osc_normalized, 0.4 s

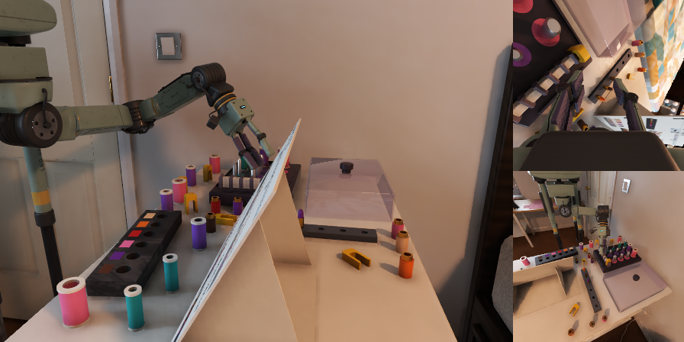R 765 127 141, 60 -24 -76, 60 -49 64, 50. Base. Camera 926 -797 377, -18 94 -28, 98 18 -1

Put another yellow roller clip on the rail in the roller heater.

[0.206, -0.148, -0.023, -0.340, 0.172, 0.272, 0.16, 0.000, 0.000, 0.000]
